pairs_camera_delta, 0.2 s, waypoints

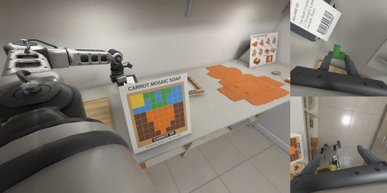R 414 117 23, 0 74 67, 66 50 -56, 110. L -147 -41 652, 1 74 67, 53 56 -63, 38. Base. Head 49 42. Camera 495, 0 -74 -67

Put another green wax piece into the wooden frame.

R: position x=+0 y=+0 z=+0 | L: position x=+0 y=+0 z=-1 rotation rx=+0.1 ry=+0.0 rz=+0.0 grip=-38 | base forward=+44 left=-2 turn_left=-6.6 | head pan=-0.1 tilt=+0.0
